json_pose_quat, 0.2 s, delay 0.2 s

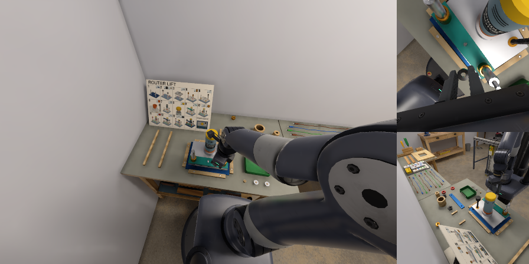R 294 120 138, 7 15 -99, 93 -38 1, 21. Base. Head 9 52. Camera 13 165 707, 61 9 -79, 15 -99 0
{"arm": {"position": [0.294, 0.120, 0.138], "rotation": [0.043, -0.827, -0.556, -0.070], "gripper": 0.021}, "base": [0.000, 0.000, 0.000], "head": [0.150, 0.907]}

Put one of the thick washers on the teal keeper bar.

{"arm": {"position": [0.330, 0.160, 0.091], "rotation": [0.032, -0.918, -0.386, -0.081], "gripper": 0.001}, "head": [0.148, 0.906]}
